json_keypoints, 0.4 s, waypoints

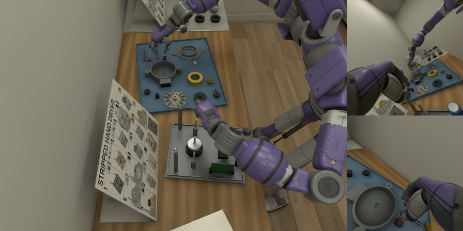R 615 -333 94, 0 0 -100, 100 1 0, 27, tips 15 26 124, 24 68 125, 7 68 125, -10 41 66. L 480 124 172, 19 -54 -82, -28 77 -57, 12, tips 15 -33 125, 23 -60 126, 6 -61 125, -10 -40 66. Base. Camera 612 818 1027, -3 -63 -78, -100 6 -1
{"right": {"points": [614.6, -333.5, 213.7, 590.8, -333.4, 93.8, 638.2, -333.0, 93.7], "thumb": [14.6, 25.7, 124.4], "index": [24.0, 68.0, 125.0], "middle": [6.7, 68.2, 125.3], "ring": [-10.0, 40.6, 65.7]}, "left": {"points": [456.3, 188.5, 270.7, 475.2, 136.5, 163.0, 484.1, 111.5, 181.4], "thumb": [14.7, -33.1, 124.6], "index": [23.5, -60.3, 125.7], "middle": [6.3, -60.6, 125.0], "ring": [-10.1, -40.2, 66.5]}, "base": [0.0, 0.0, 0.000]}

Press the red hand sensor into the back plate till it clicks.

{"right": {"points": [614.5, -333.3, 213.6, 591.0, -333.3, 93.6, 638.2, -333.0, 93.6], "thumb": [14.7, 26.0, 124.4], "index": [23.9, 67.7, 125.0], "middle": [6.6, 67.6, 125.3], "ring": [-10.0, 40.6, 65.1]}, "left": {"points": [455.9, 188.3, 270.6, 474.9, 136.3, 162.9, 483.9, 111.3, 181.5], "thumb": [15.1, -32.6, 124.4], "index": [23.4, -59.6, 125.1], "middle": [6.4, -60.6, 125.2], "ring": [-9.6, -40.2, 66.3]}, "base": [0.4, -0.5, -0.057]}
